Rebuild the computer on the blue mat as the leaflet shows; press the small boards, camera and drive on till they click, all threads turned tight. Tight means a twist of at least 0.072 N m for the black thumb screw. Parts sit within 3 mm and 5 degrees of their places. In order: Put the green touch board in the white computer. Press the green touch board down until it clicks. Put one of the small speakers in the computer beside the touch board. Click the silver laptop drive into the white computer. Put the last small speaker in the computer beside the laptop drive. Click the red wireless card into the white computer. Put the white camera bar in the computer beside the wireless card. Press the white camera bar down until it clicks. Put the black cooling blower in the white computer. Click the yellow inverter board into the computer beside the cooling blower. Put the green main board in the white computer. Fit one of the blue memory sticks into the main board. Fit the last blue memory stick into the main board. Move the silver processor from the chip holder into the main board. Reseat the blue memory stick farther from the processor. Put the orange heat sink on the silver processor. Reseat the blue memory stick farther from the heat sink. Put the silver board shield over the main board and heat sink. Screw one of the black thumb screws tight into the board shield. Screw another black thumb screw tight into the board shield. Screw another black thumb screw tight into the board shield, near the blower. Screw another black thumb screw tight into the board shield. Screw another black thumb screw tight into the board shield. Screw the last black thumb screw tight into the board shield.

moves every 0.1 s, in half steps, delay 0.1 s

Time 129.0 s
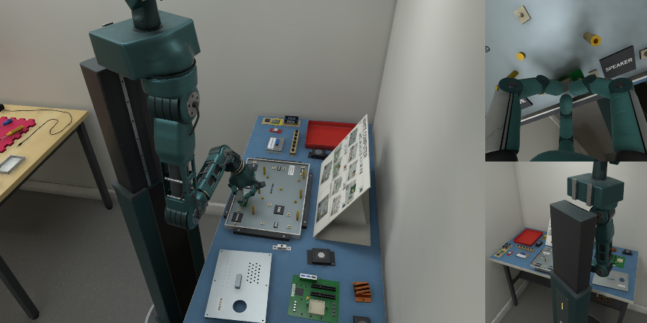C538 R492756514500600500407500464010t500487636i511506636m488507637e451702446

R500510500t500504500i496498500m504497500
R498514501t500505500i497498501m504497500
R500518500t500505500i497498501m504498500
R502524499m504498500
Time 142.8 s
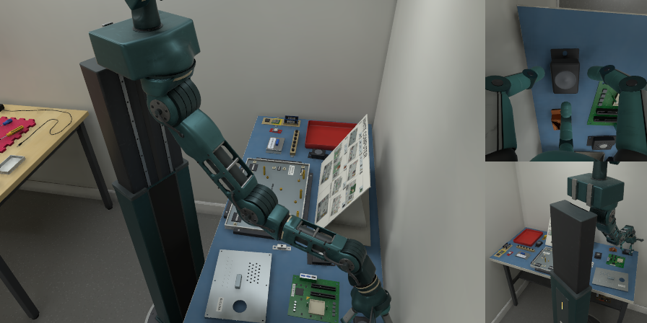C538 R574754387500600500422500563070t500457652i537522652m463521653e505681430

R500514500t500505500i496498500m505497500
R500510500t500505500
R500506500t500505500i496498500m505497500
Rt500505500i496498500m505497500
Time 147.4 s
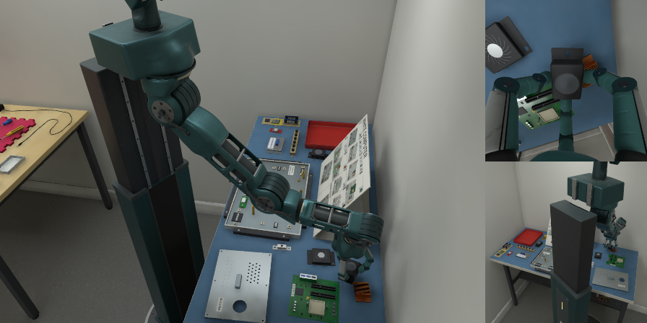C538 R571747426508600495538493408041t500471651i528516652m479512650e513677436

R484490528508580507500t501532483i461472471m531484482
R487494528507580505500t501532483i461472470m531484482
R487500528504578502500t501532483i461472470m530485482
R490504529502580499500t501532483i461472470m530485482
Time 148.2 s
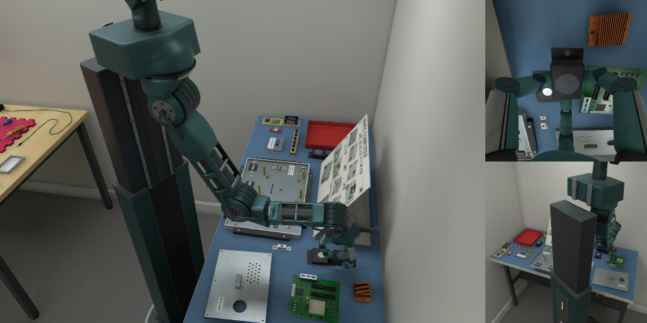C538 R566746438501600498432500426041t500471651i528516651m479512651e491694446

R493510521502560496500t501532482i461472469m530485482
R495508517500546497500t501532482i461472469m530485482
R497506512499534498500t501532483i461472471m530485483
R499504506499520498500t501532483i463472472m530485483
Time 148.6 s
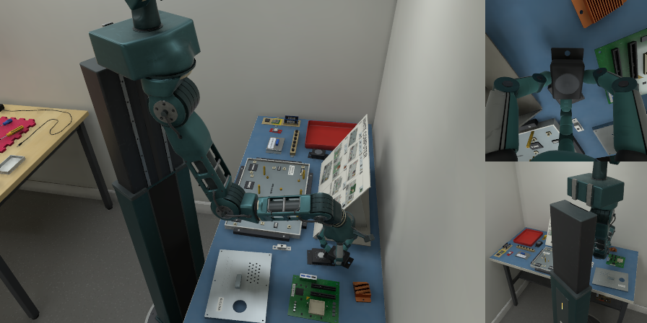C538 R565748442503600499408502461041t500471651i528516651m479512651e484698452

Rt501532483i462472472m529486483
Rt501532483i462472471m529486483
Rt501532483i462472471m529486483
Rt501532483i462472471m529486483
Rt501532483i462472471m529486483 B498500496
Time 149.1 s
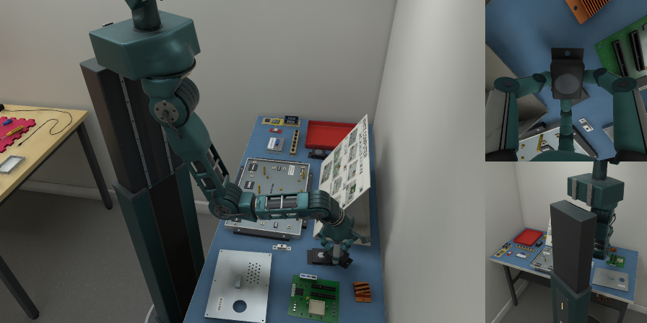C538 R565748443503600498405503470041t500471651i528516651m479512651e482698453

Rt501532483i462472471m529486483 B494500490
Rt501532483i462472471m529486483 B490500481
Rt501532483i462472471m529486484 B486500472
Rt501532483i462472471m529486484 B482501464
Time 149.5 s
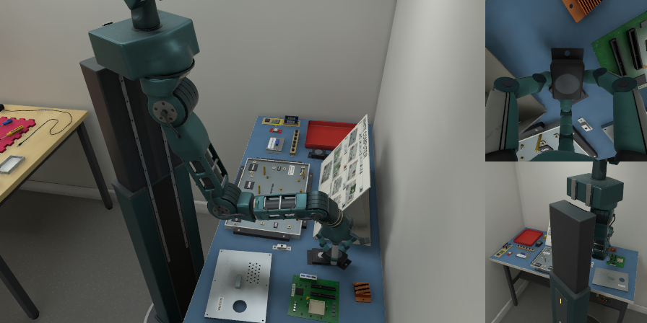C538 R563748442503600498404502471041t500471651i528516651m479512651e480698453

Rt501532483i462471471m528486484 B478501456
R499498499t501532483i462471471m528487484 B474501449
Rt501532483i463471471m528487484 B470502443
Rt501532483i463471471m528487484 B467502435
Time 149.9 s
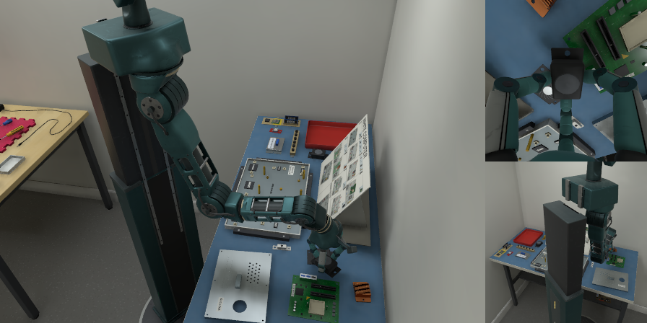C538 R553748435503600498402502482041t500471651i528516651m479512651e472698455

Rt501532483i463471471m528487484 B464503429
Rt501532483i463471471m528487484 B461503424
Rt501532483i463471471m528487485 B458504420
Rt501532483i463471471m528487485 B456504417
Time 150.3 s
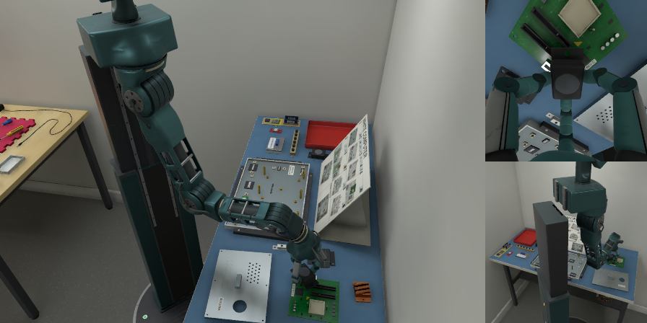C538 R535748425502600497400502500041t500471651i528516651m479512651e459698460

R499500502t501532483i463471471m528487485 B454505415
Rt501532483i463471471m528487485 B452505413
Rt501532483i463471471m528488485 B452505413
R500498500t501532483i463471471m527488485 B451505412
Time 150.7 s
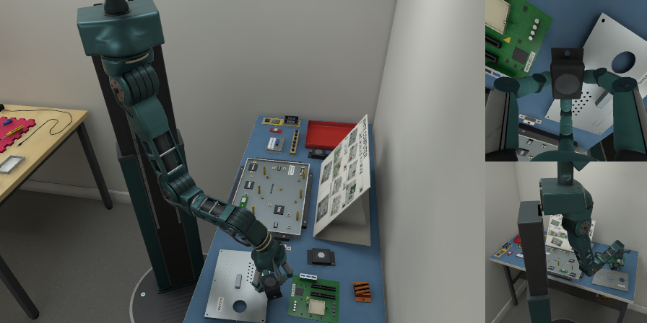C538 R508748418502600497403502524041t500471651i528516651m478512651e443698470

Rt501532483i463471471m527488485 B450505412
Rt501532483i463471471m527488485 B450505412
Rt501531483i463471471m527488485 B451505413
Rt501532483i463471471m527488486 B452505414
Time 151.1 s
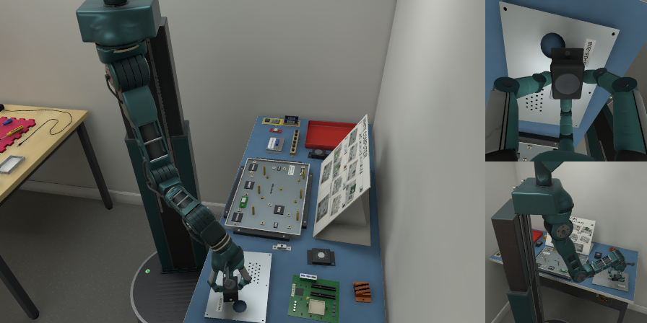C538 R479748418501600496412502548041t500471651i528516651m478512651e429698485

Rt501532483i463471471m527488486 B452505416
Rt501532483i463470471m527488486 B453505419
Rt501531483i463471471m527488486 B455504423
Rt501531483i463470471m527488486 B458504426
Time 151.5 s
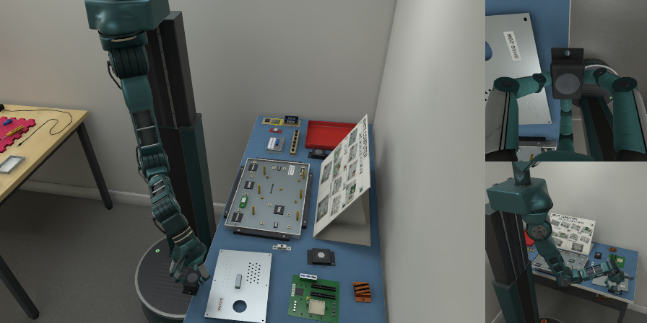C538 R452748425500600496426503568041t500471651i528516651m478512651e420698502

Rt501532483i463470471m527489486 B461504430
Rt501532483i463470471m526489486 B463504434
R502502499t501532483i463470471m526489486 B466503442
Rt501531483i464470471m526489486 B469503448
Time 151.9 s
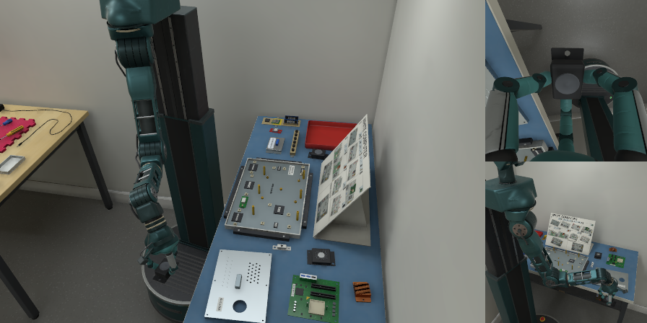C538 R431748436499600496442503582041t500471651i528516651m478512651e415698518

Rt501531483i464470471m526489486 B472502454
Rt501532483i463470471m526489487 B476502461
Rt501532483i463470471m526489487 B480502468
R501500497t501532483i463470471m526489487 B484502474
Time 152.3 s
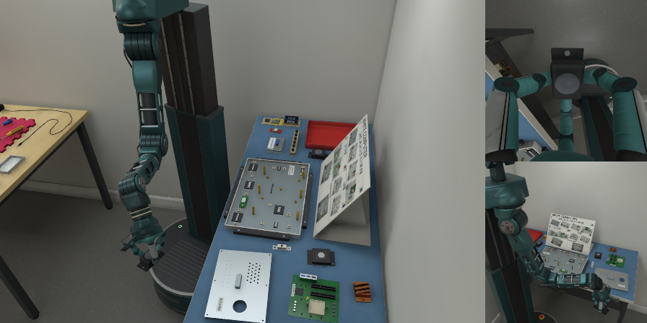C538 R418748447498600496455503589041t500471651i528516651m478512651e415698530

Rt501531483i464470471m526489487 B488501481
Rt501531483i464470471m526489487 B492501488
R502500499t501531483i464470471m526490487
Rt501532483i463470470m525490487 B495501504
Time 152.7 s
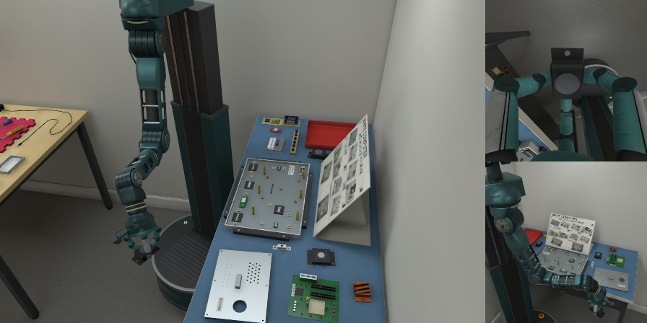C538 R414748452498600496461503592041t500471651i528516651m478512651e415698535

Rt501532483i463470470m525490487 B486501517
Rt501531483i464470471m525490487 B474500535
R506496506t501531484i464470472m525490488 B462499558
Rt501531484i464470471m525490488 B454498574
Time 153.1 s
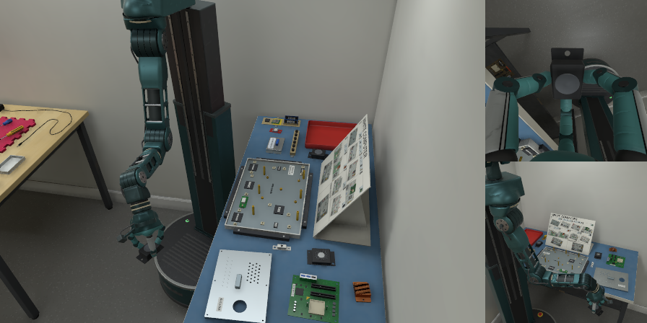C538 R419749455499600497458502591041t500471651i528516651m478513651e420698539

R507496505t501532483i464469470m525490488 B447496583
R504498503t501532483i464469470m525490488 B445495586
Rt501531484i464470471m525490488 B446495584
Rt501531484i464470472m525490488 B450495576
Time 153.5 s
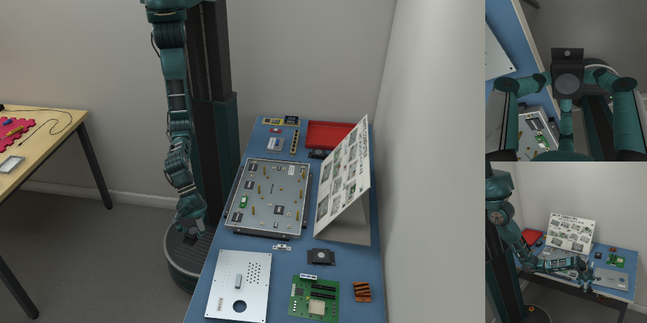C538 R456748473499600496441502581041t500471651i528516651m478513651e439698555

Rt501531484i464469472m525491488 B456496566
Rt501531484i464469471m525491488 B465497552
Rt501531484i464469471m525491488 B477497535
R495502495t501531483i464469471m525491488
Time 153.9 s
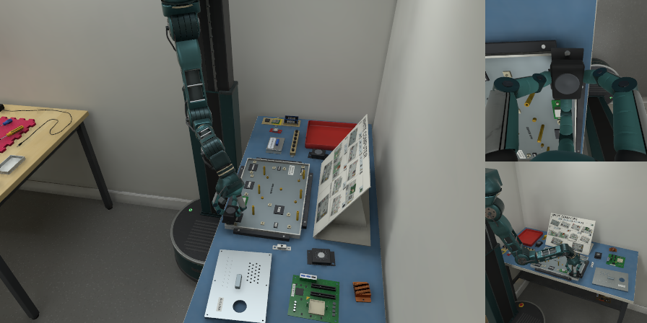C538 R484748495499600496428502569041t500471651i528516651m478513651e453698572

Rt501531483i465469471m525491488
Rt501531484i465469471m525491488
R497502496t501531484i465469471m525491488
Rt501531484i465469471m525491488
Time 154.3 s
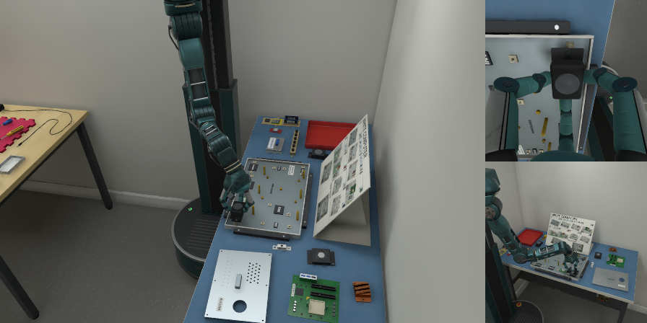C538 R488748498500600496426502567041t500471651i528516651m478513651e455698575

Rt501531483i465469471m525491488
R500498502t501531483i465469471m525491488
Rt501531484i465469471m525491488
Rt501531484i465469471m525492488
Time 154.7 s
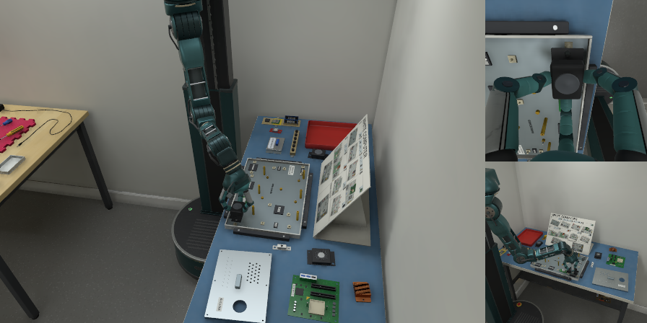C538 R488748498500600496426502567041t500471651i528516651m478513651e454698574

Rt501531484i465468471m525492488
Rt501531484i465468471m525492489
R500496500t501531484i465468471m525492489 B500500500
R497494496t501531484i465468471m525492489
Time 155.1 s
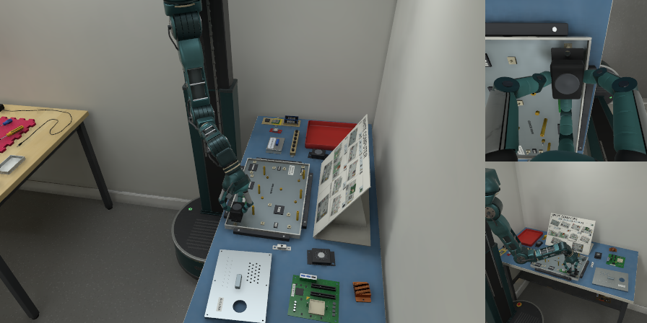C538 R488748498500600496426502567041t500471651i528516651m478513651e454698574

R497500494t501531484i465468471m525492488
R497510496t501531484i465468471m525492488
R498516498t501531484i465468471m525492488
R500514500t501531484i465468471m525492488
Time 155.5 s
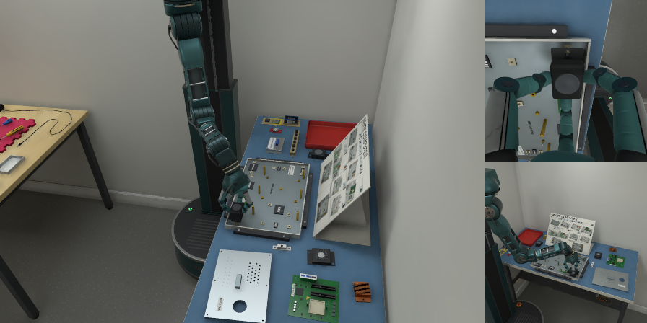C538 R487749497500600496426502567041t500471651i528516651m478513652e454698574

R500508500t501531484i465468471m525492488
R500506502t501531484i465468471m525492489
Rt501531484i465468471m525492489
Rt501531484i465468471m525492489
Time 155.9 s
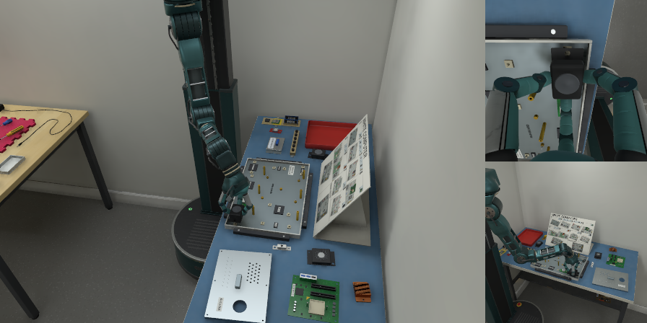C538 R487751497500600496426502567041t500471651i528516651m478513652e454698574

Rt501531484i465468471m525492489
Rt501531484i466467471m525493489
Rt501531484i466467471m525493489
R500502498502500498500t501531484i466467471m525493489
R500506498508500497500t501531484i466467471m525493489
R497508496508500497500t501531484i466467471m525493489
